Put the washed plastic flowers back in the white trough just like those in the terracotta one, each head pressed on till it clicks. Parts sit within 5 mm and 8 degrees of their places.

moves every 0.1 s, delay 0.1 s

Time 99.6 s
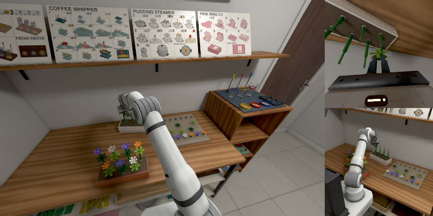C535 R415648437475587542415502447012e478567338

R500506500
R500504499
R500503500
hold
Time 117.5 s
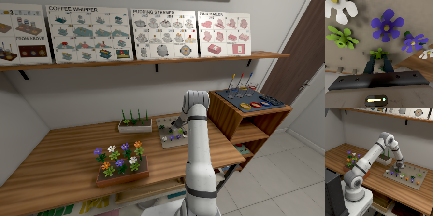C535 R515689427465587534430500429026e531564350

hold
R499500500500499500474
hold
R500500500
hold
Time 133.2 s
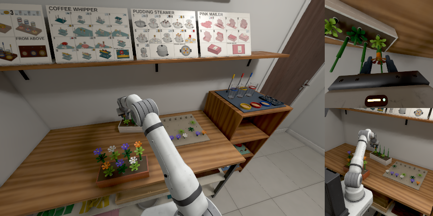C535 R414653437476587543414501449038e477569339

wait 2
R500502500
R500504500
R500506500
R500507500
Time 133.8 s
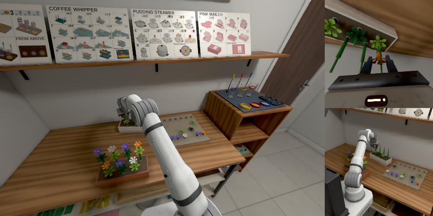C535 R414653437476587543414501449038e477569339

R500508500
R500510500
R500511500
R500513500
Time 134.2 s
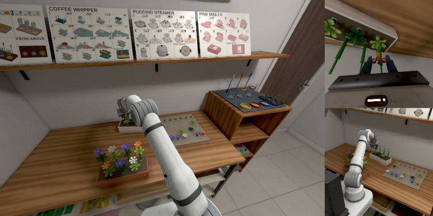C535 R413654437475586544414501449038e476570340

R500511501
R500511500
R500512500
R499501501500500500500
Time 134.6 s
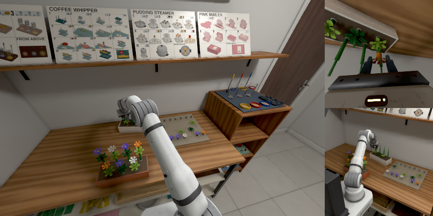C535 R413655438475586544414501449038e476570340

R500501500499500499500
hold
hold
R500502500
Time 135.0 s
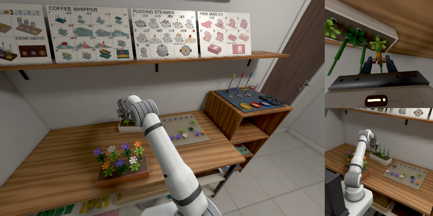C535 R414655437476587544414501449038e476570339

hold
R500500500
hold
hold
hold
R500500500500500500511
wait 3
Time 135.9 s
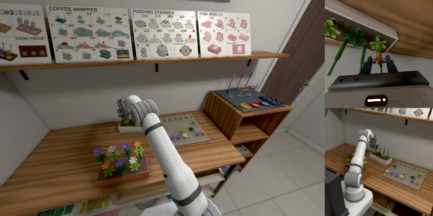C535 R414655437476587543414501449044e476570339

hold
R500495499
R501489499
R505477496499499500500
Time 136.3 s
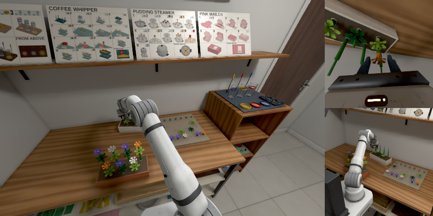C535 R414655437476587543414501449049e476570339

R510465493499498500500
R519466487500495500500
R529477480500492500500
R539492477500489500500
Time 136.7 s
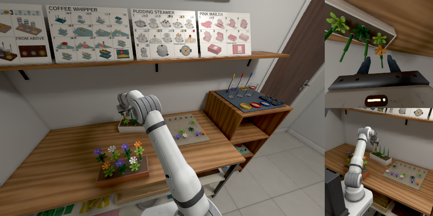C535 R418643434474587542416501446049e481562335

R545502476500486500500
R548508476499484500500
R550510478499483500500
R550510481499482500500
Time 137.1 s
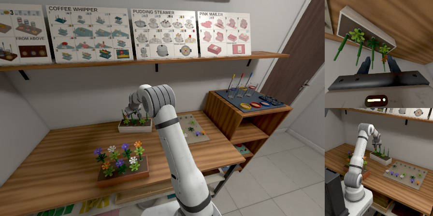C535 R435642424466587537428501431049e493549329

R550511483499482499500
R549510485500481499500
R548511486500481499500
R548510488500481500500
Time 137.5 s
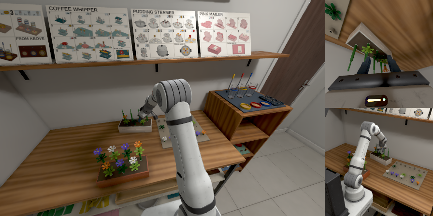C535 R456646417458587526447501415049e505544327

R548511488499481500500
R549511489499481499500
R550512489499481499500
R552512490500482499500
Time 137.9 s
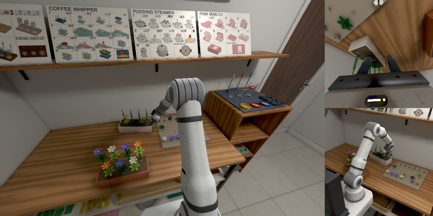C535 R476651412453587514472500404049e515544330

R553513491500482500500
R553516491499483500500
R551521491499484499500
R546529491500485499500
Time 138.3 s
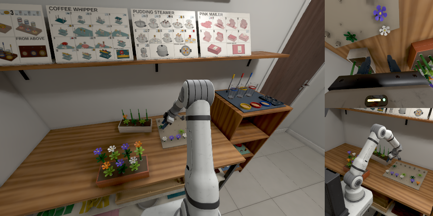C535 R498656408450587501498500400049e525547335

R538537492500487499500
R526541494499490500500
R513541496500493500500
R504531497
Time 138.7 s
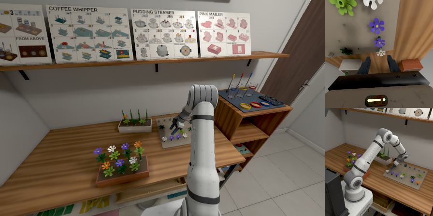C535 R514671404451587491517499401049e533555343

R500519498500499499500
R499509499
R499505500
hold
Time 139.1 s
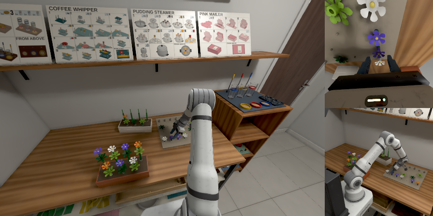C535 R515680404452587490520499402049e534560347

hold
hold
R497503499
R495507499
R495512499500500501500
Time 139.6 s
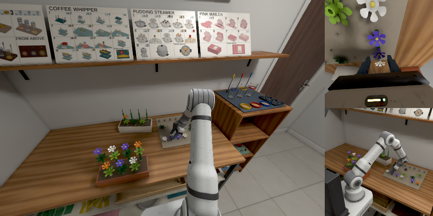C535 R515681404452587490520499402049e534561347

R496515499
R498513499
R499508499
R500503500
